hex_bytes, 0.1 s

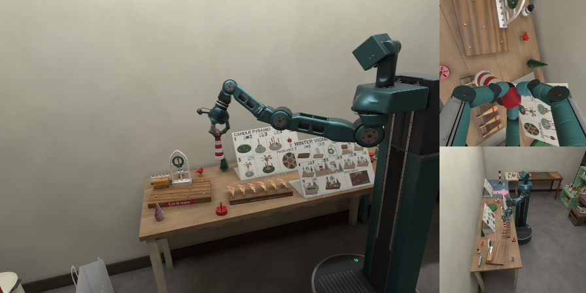R -58 401 1248, -21 85 47, 56 -29 77, 19, tips 0 -15 151, 12 7 150, -20 12 151. Base. Camera 783, -4 36 93, 100 10 0

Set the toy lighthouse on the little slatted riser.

803804802800800800F958008008008008008008008008008DD803877
